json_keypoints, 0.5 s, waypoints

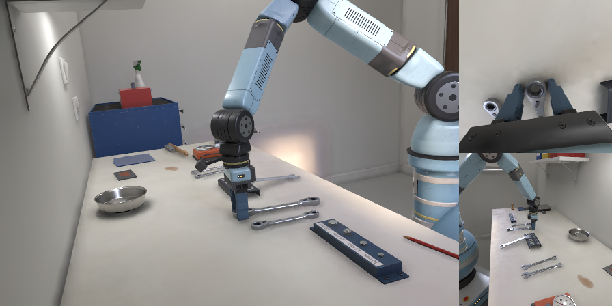R 626 409 14, 0 0 -100, 64 -77 0, 46. Camera 217 1195 372, 46 -86 -22, -89 -46 -9
{"arm": {"points": [625.9, 408.9, 133.8, 604.9, 433.9, 13.8, 646.9, 383.6, 13.8]}}

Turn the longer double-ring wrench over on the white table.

{"arm": {"points": [625.7, 409.1, 133.8, 607.1, 431.1, 13.8, 644.1, 386.8, 13.8]}}
